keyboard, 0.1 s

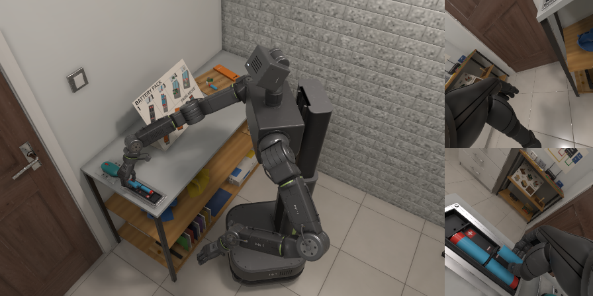R -433 1311 985, 5 100 7, -55 9 -83, 13, tips 13 26 104, 20 52 105, 6 52 105, -9 36 47, -18 35 43. L -60 1384 663, 0 100 0, 99 0 12, 81, tips 13 10 103, 18 -89 104, 3 -89 105, -11 -90 102, -24 -88 86. Base. Camera 2116, -1 74 67, 100 1 0

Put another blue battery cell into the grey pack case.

R> f3 x13
